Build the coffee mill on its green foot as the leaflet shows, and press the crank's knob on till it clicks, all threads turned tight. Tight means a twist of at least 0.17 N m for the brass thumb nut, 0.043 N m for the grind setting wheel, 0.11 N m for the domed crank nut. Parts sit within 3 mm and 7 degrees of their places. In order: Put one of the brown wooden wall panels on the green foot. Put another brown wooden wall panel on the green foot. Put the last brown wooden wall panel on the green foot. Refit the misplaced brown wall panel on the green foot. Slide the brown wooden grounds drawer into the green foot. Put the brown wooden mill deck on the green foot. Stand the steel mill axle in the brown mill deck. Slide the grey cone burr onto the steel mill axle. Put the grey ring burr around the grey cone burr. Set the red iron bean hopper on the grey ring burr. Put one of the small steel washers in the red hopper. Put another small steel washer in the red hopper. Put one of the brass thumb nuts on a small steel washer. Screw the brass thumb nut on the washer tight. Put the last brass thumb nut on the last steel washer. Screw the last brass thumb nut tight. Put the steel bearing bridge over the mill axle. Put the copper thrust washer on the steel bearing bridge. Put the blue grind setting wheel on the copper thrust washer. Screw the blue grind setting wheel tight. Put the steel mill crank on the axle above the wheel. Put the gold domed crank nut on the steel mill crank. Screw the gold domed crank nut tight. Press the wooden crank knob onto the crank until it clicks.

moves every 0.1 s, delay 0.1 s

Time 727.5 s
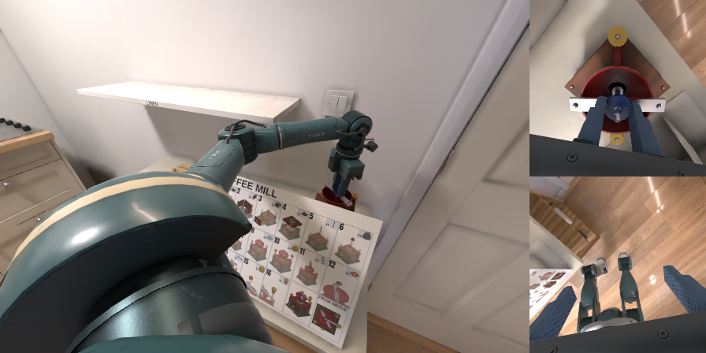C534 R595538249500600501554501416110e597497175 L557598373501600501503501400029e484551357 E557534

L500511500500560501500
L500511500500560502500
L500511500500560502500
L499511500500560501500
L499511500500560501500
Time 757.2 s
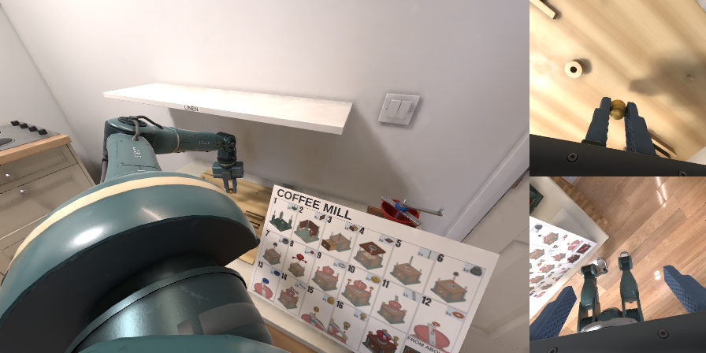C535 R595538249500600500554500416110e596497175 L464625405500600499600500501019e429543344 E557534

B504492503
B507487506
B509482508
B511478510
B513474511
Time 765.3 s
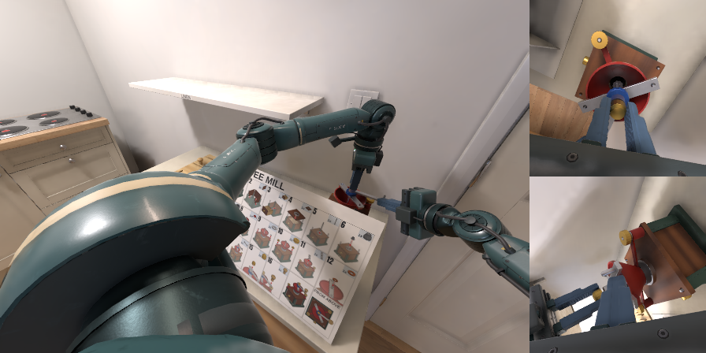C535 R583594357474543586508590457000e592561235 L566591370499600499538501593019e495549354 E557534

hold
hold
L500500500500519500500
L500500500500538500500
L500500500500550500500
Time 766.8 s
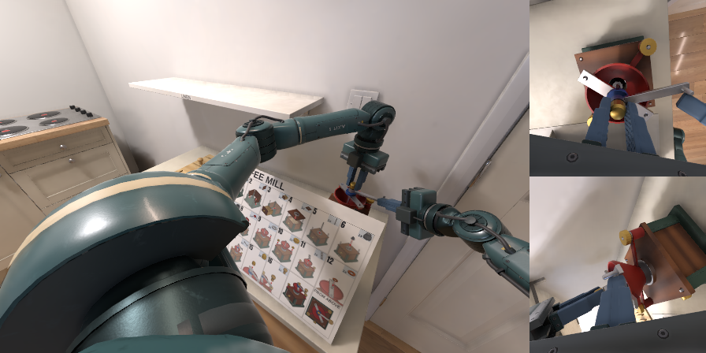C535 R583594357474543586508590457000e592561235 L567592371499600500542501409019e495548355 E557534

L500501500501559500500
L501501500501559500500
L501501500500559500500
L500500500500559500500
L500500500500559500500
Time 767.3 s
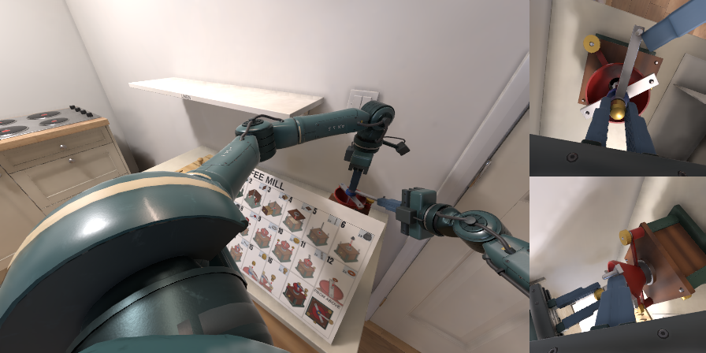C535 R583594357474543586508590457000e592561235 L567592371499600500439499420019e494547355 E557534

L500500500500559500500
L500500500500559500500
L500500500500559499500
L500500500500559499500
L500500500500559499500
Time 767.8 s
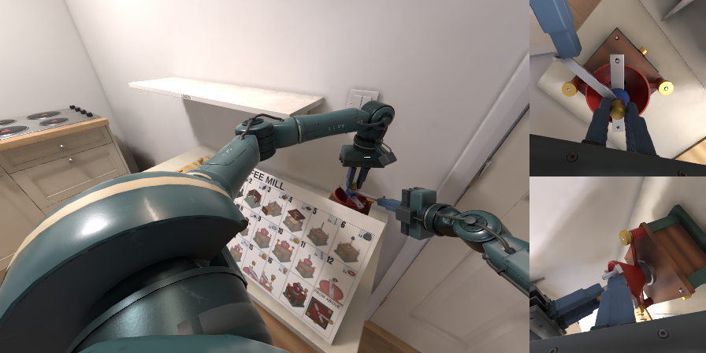C535 R583594357474543586508590457000e592561235 L567592370499600499401499517019e494547355 E557534

L500500500500558500500e500496500
L500500500500554500500
L500500500500546500511
L500500500500527500500
L500500500500510500500
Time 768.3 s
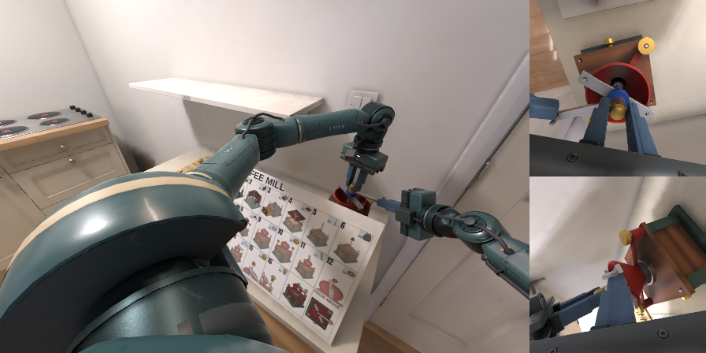C535 R583595357474543586508590457000e592561235 L566593370498600499456500590026e494546355 E557534

L500500500
hold
hold
L500500500501481500500
L500499500501461500500
L500499500501449500500
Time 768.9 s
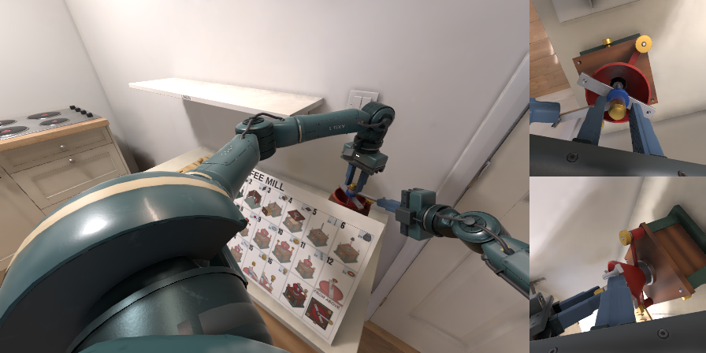C535 R583595357474543586508590457000e591561235 L567593370499600500450499587030e494546355 E557534

L500500500500444500500
L500501500500441500500
L500500500500441499500
L500500500500441499500
L500500500500441500500
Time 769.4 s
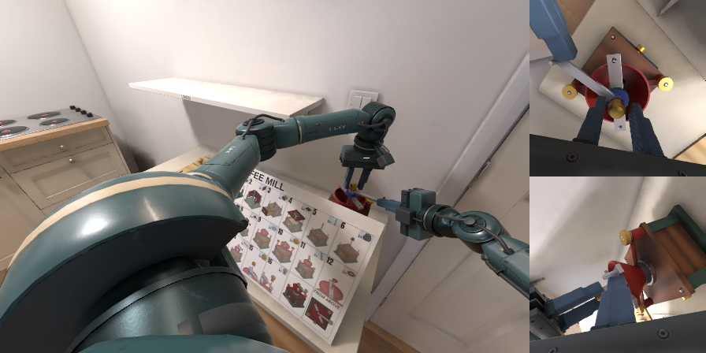C535 R583595357474543586508590457000e591561235 L566592370499600500400498503030e494547355 E557534

L500500500500440500500
L501500500500440499500e499497501
L500500500500441499500
L500499500500441500500
L500499500499441500500
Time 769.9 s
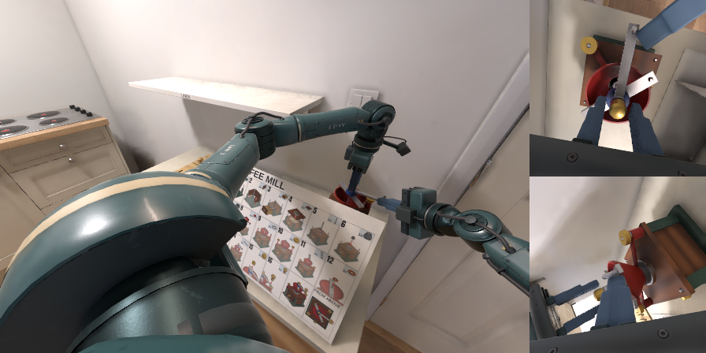C535 R583594357474543586508590457000e592560235 L567591370499600500452500412030e494546355 E557534

L500500500500441499500
L500501500500441500500
L500500500500441500500
L500500500500441500500
L500500500500440499500
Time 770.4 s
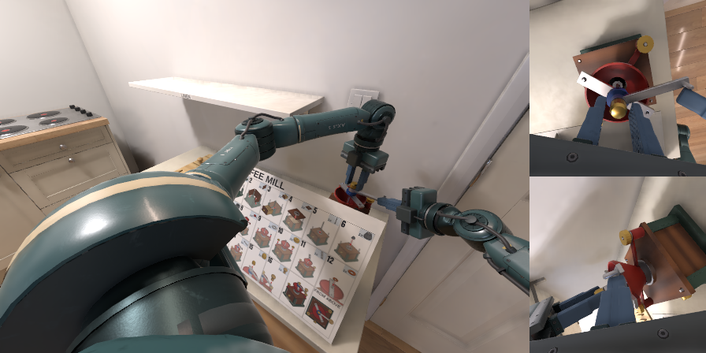C535 R583594357474543586508590457000e592560235 L567591370499600500556501417030e494546355 E557534

L500500500500440499500
L500500500500441500500
L500500500499441500500
L500500500499441500500
L500500500500441500500
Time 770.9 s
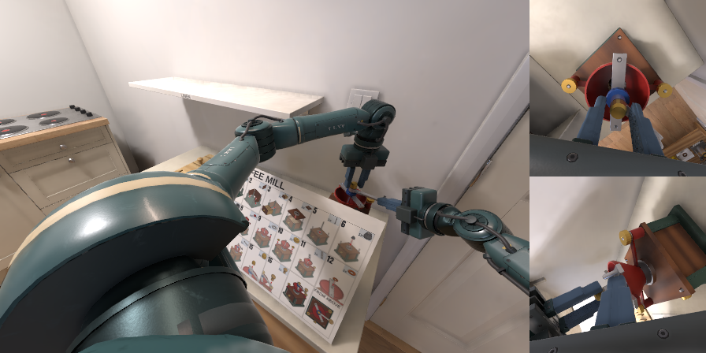C535 R583594357474543586508590457000e592560235 L567591370500600501599500512030e494548355 E557534

L500500500500441500500
L500500500500446500500
L500500500500454500470
L500500500500473500500
L500500500500490500500
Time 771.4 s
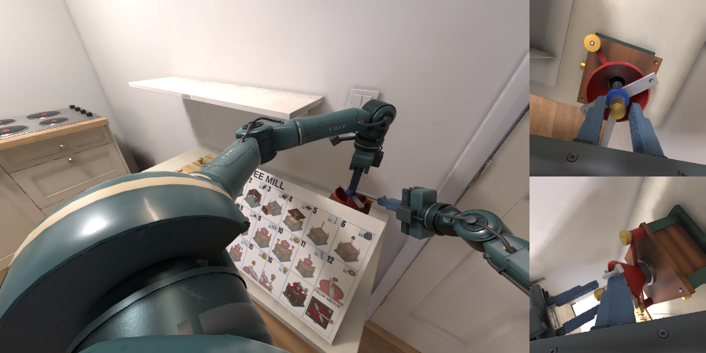C535 R583594357474543586508590457000e592560235 L567591370499600501543500590029e495549354 E557534

hold
hold
hold
L500500500500519500500
L500500500499539500500
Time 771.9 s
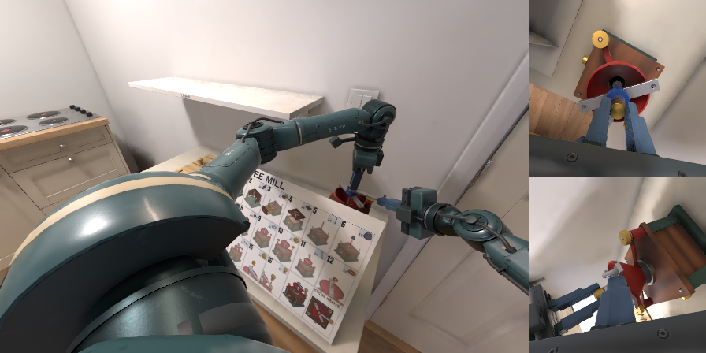C535 R583594357474543586508590457000e592560235 L567591370499600501538500593019e495549354 E557534

L500500500499551501500
L500501500500556501500
L500501500500559500500
L499501500500560500500
L500501500500560500500
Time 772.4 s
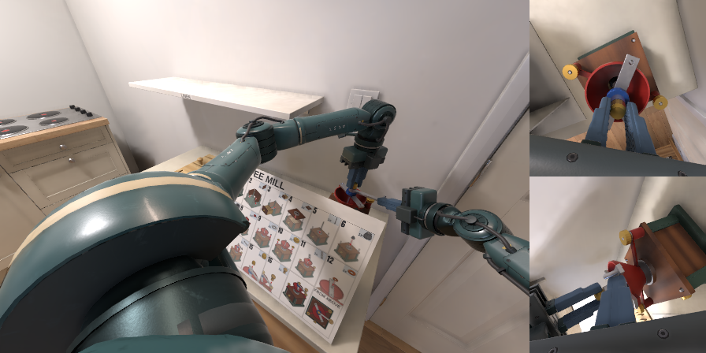C535 R583594357474543586508590457000e592560235 L567591371499600500598501519019e495548355 E557534

L500501500501559500500
L500501500501559500500
L500501501500559500500
L500501501500559500500e499494501
L500501500500560500500
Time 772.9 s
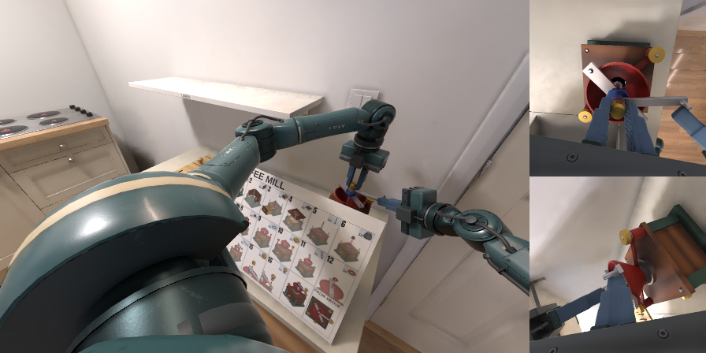C535 R583594357474543586508590457000e592560235 L567591371499600500562501422019e494548355 E557534

L500501500501560500500
L500501500501560500500
L500501500500559500500
L500501500500559500500
L500501500501559500500
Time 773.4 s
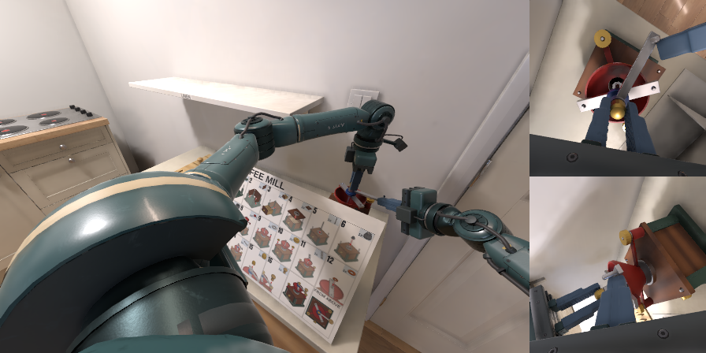C535 R583594357474543586508590457000e592560235 L567591370500600500459500409019e494546355 E557534

L500501500501560500500
L500501501500560500500
L501501501500559500500
L501501500501559500500
L500501500501560500500
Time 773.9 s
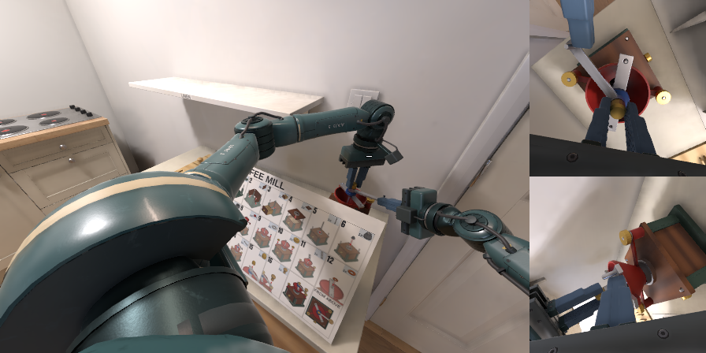C535 R583594357474543586508590457000e592560235 L567591370500600500400500495019e494546355 E557534

L500501500500560500500
L500501501500559500500
L501501500500554500500
L501501500500546500511
L501501500500528500500
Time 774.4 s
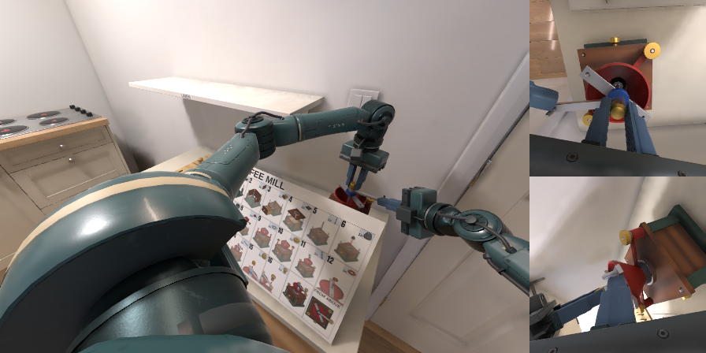C535 R583594357474543586508590457000e592560235 L566591370499600500446500584019e494545355 E557534

hold
hold
hold
hold
L500499500501481500500
L500499499502461500500
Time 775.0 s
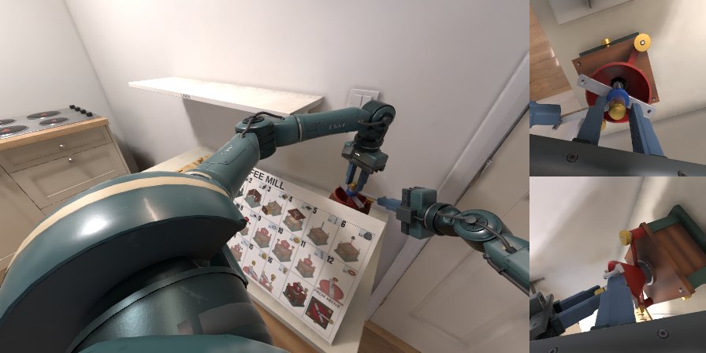C535 R583594357474543586508590457000e592560235 L567592370499600499460500592030e495546355 E557534

L500499499501449500500
L500500500500444500500
L500500500500442500500
L500500500500441500500e501497500
L500500500500441499500
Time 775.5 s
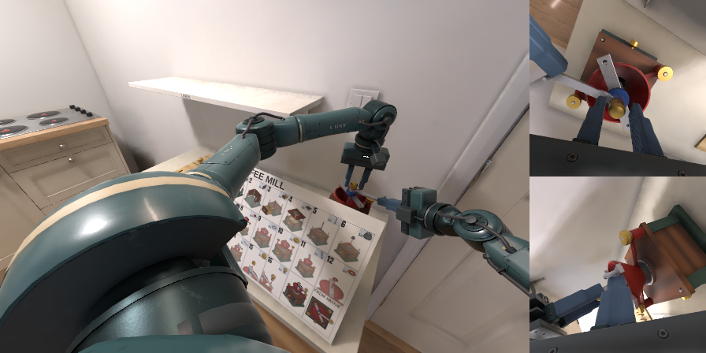C535 R583594357474543586508590457000e592560235 L567591370498600501403498525030e495546355 E557534

L500500500500441499500
L500501500500440500500
L500500500500440500500
L500500500500441499500
L500500500500441499500
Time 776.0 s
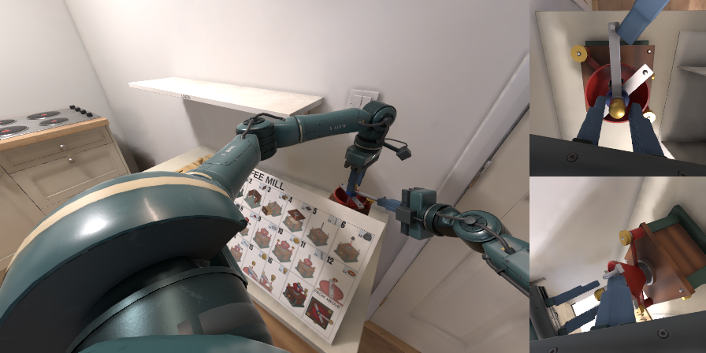C535 R583594357474543586508590457000e592561235 L567592370498600500433499425030e495546354 E557534

L500500500500441500500
L501500500500441500500
L501500500500441499500
L500500500500441499500
L499500500500440500500
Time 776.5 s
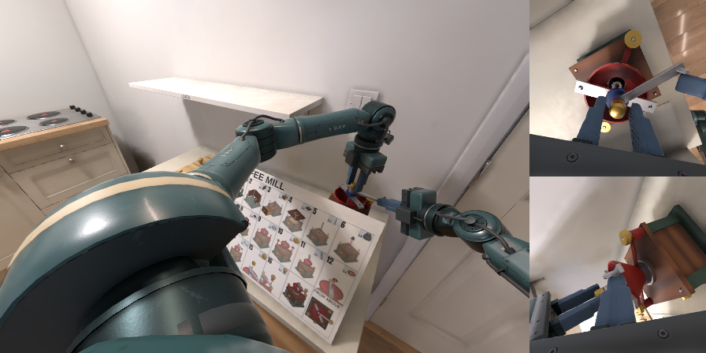C535 R583594357474543586508590457000e592561235 L567592370499600500535500407030e494547355 E557534

L500500500500440500500
L500500500500441500500
L500500500500441500500
L500500500500441500500
L500500500500441500500
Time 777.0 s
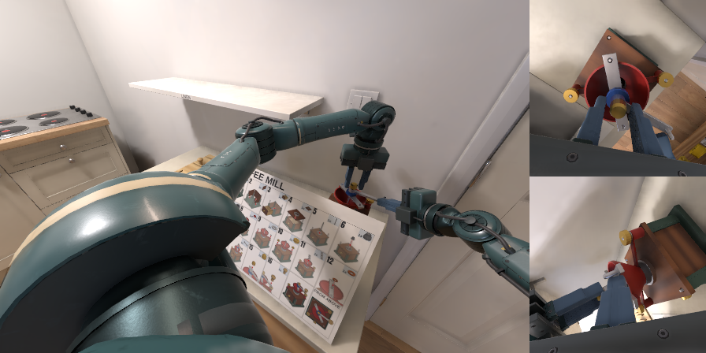C535 R583594357474543586508590457000e592561235 L567592370499600501599501489030e495549355 E557534

L500500500500441499500e500497501
L500500500500441499500
L500500501500446500500
L500500500500455500470
L500500500500473500500
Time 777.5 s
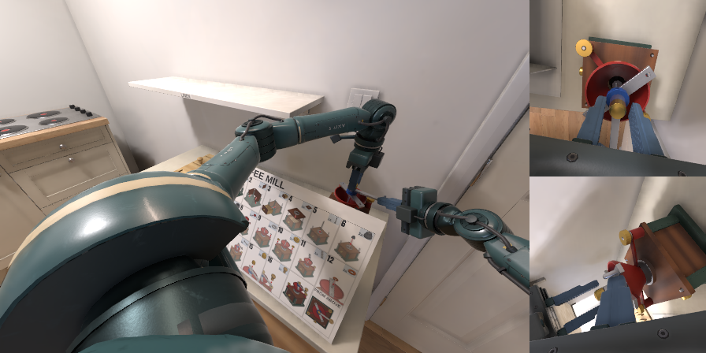C535 R583593357474543586508590457000e592560235 L567591370499600501558499582030e495547355 E557534

L499500500500490500500
hold
L500500500
hold
hold
L500500500500519500500
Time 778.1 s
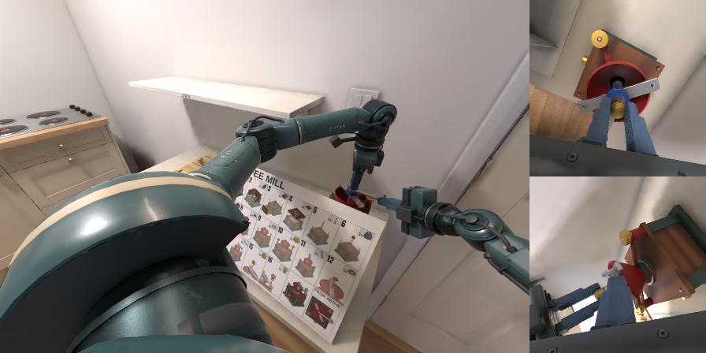C535 R583594357474543586508590457000e592560235 L567591370499600501536499593019e495548354 E557534

L500500500500538501500
L500500500500550501500
L500500500500556501500
L500500500500559501500
L500500500500559501500
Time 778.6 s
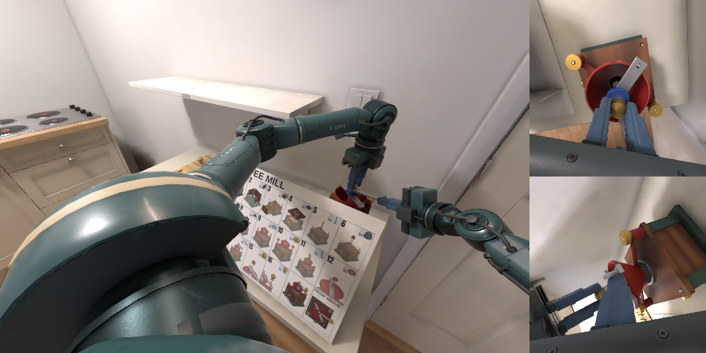C535 R583594357474543586508590457000e592560235 L567591370498600501592501540019e495547354 E557534

L500501500500559500500
L500501500500560500500
L500501500500560500500
L500501500500559501500
L500501500500559501500
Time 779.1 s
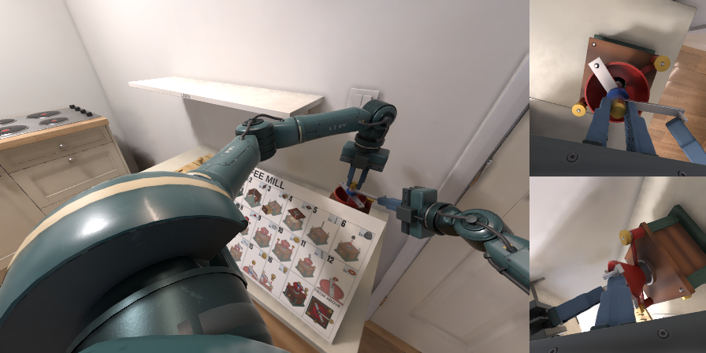C535 R583594357474543586508590457000e592560235 L567591370499600501577502436019e495547355 E557534

L500501500500559500500
L500501500500559500500
L500501500500560501500
L500501501500560501500
L500501501500559501500
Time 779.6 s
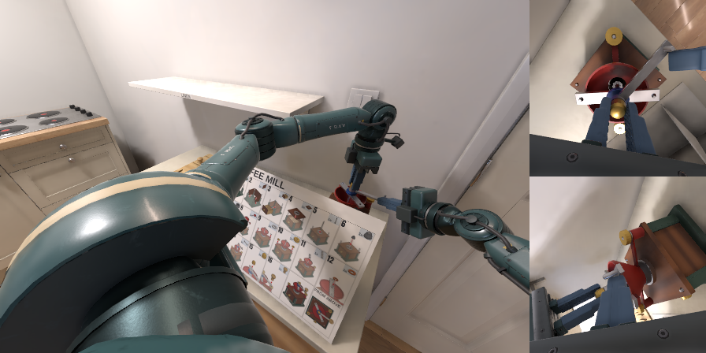C535 R583594357474543586508590457000e592560235 L567591370499600501478501402019e494546355 E557534

L500501500500559500500
L500501500500559500500
L500501500500559501500
L500501500500560501500e501496500
L500501500500560501500
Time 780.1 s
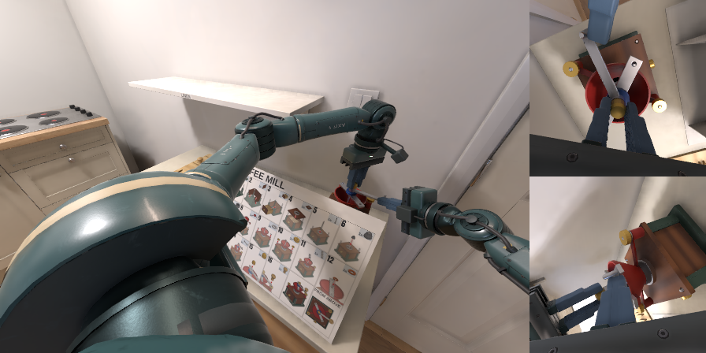C535 R583594357474543586508590457000e592560235 L567591370499600501403499474018e494546355 E557534

L500501500500559500500
R499501500 L500501500500559500500
L501501500500559501500
L501501500500554501500
L500501500500545500512
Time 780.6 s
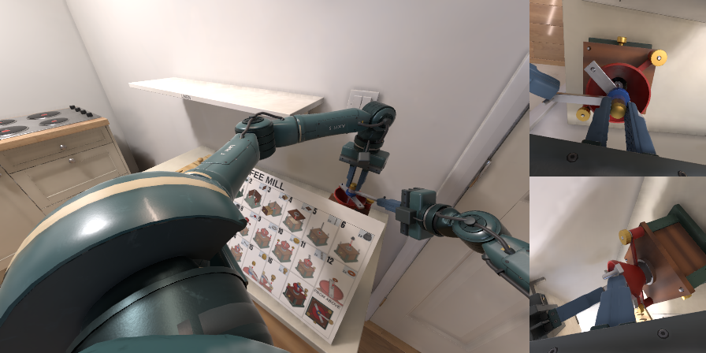C535 R583595357474543586508590457000e592561235 L567592370498600501432498573018e494546355 E557534

L500501500499527500500
L500501500500510500500
L501500500500502500500
hold
L500499500
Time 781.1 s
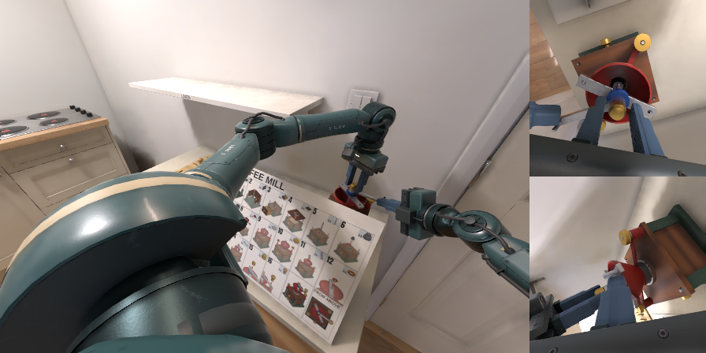C535 R583594357474543586508590457000e592561235 L567592370498600500460499592030e494546355 E557534

hold
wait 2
L500500500501481500500
L500500500501461500500
L500500500501450500500
L500500500500444500500
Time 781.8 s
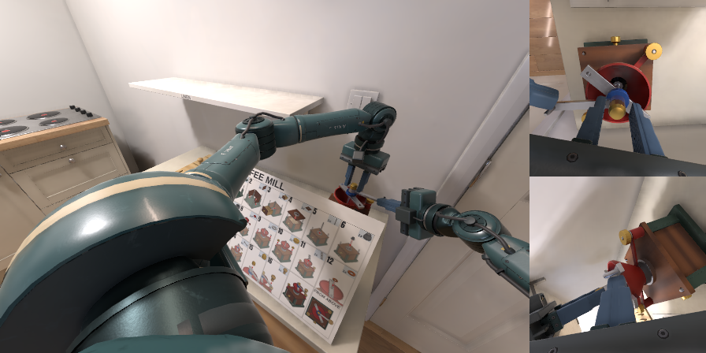C535 R583594357474543586508590457000e592561235 L567592370498600501430498571030e495546355 E557534

L500500500500441500500
L500500500500441499500
L500500500501441499500
L500500500500441499500
L501500500500441499500e499499500
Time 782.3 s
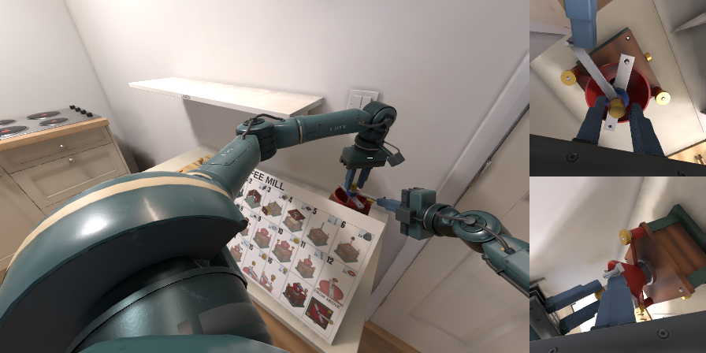C535 R583595357474543586508590457000e592561235 L567592370498600501404498472030e495547354 E557534

L500500500500440500500
L500500500500440500500
L500501500500441499500
L500500500501441499500
L500499500501441499500
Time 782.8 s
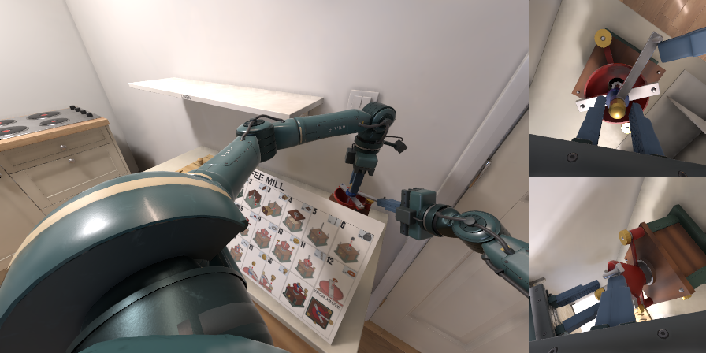C535 R583595357474543586508590457000e592561235 L567592370499600500482500402030e495547354 E557534

L500500500500441499500
L500500500500441499500
L500500500500441500500
L500500500500441500500
L500500500500440499500
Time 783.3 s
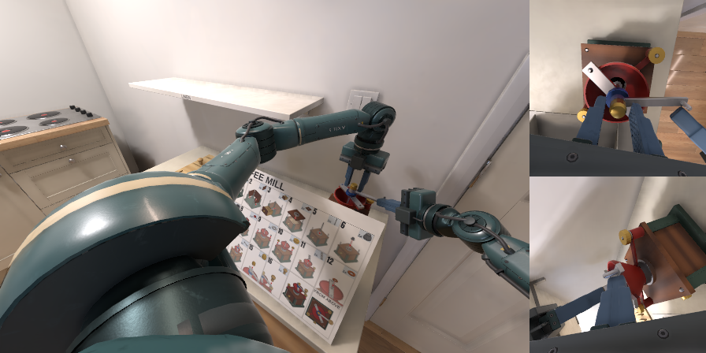C535 R583595357474543586508590457000e592561235 L567592370499600501579501438030e495548355 E557534

L500500500500440499500e499497501
L500500500500441500500
L500500501500441500500
L500500500501441499500
L500500500501442499500
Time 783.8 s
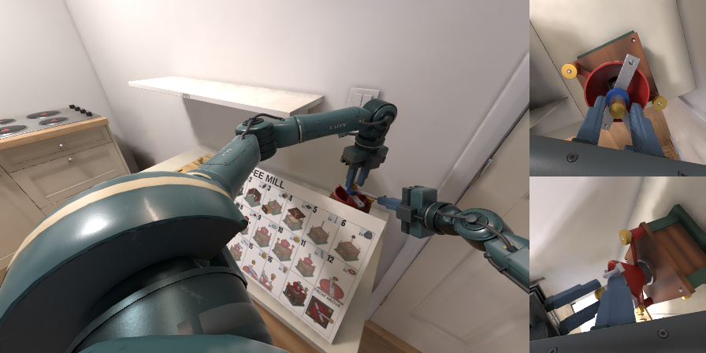C535 R583593357474543586508590457000e592560235 L567591370499600501591500542030e495547355 E557534

L500500500500446499500
L500500500500454500470
L500500500500472500500
hold
hold
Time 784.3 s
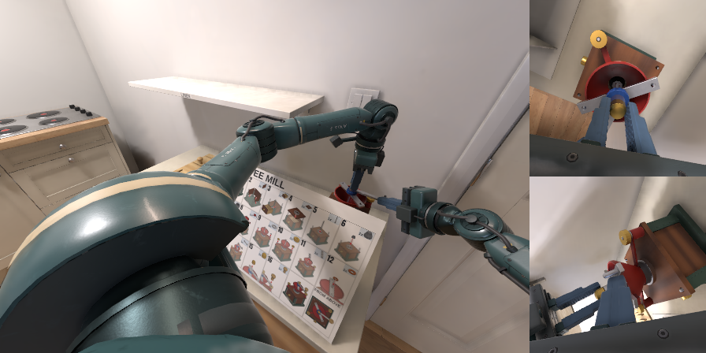C535 R583593357474543586508590457000e592560235 L567591370498600502537499593019e495548354 E557534

hold
hold
L500500500499519501500
L500500500499538501500
L500500500499551501500
L499501500500556501500
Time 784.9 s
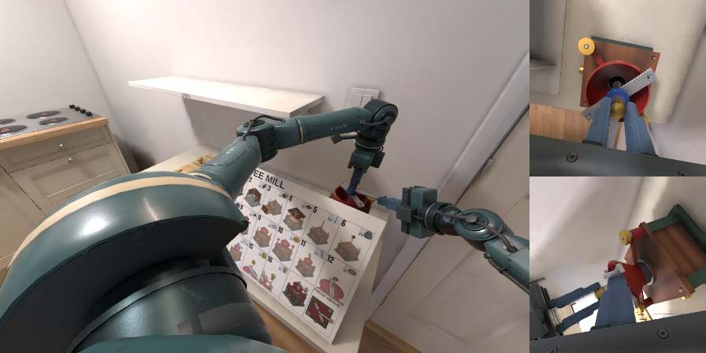C535 R583593357474543586508590457000e592560235 L567591370498600501567500574018e495547354 E557534

L499501500500559501500
L500501500500559501500
L500501500500559501500
L500501500500559501500
L500501500500560501500
